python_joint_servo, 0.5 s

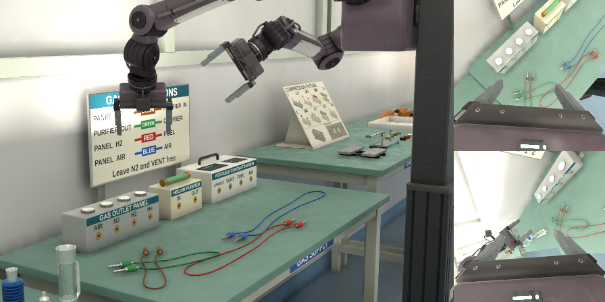R joints 49 1 -77 100 -28 -55 -17, 406 282 1187, 47 67 -57, -35 -45 -82, 110. L joints 87 80 -107 76 -55 24 -141, 488 499 1078, 26 -33 -91, -78 -62 0, 110. Torso joints 945. Base. Camera -529 1766 1307, 51 -84 -17, -85 -52 0
right.servo_j([0.860, 0.013, -1.348, 1.738, -0.487, -0.961, -0.302])
right.gripper.move(0.110)
left.servo_j([1.519, 1.390, -1.870, 1.325, -0.955, 0.419, -2.453])
left.gripper.move(0.110)
torso.move(0.945)
base.move(0.000, 0.000, 0.000)

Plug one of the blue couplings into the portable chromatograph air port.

right.servo_j([1.188, -0.009, -1.618, 1.631, -0.655, -0.486, -0.970])
left.servo_j([1.518, 1.390, -1.870, 1.326, -0.953, 0.419, -2.453])
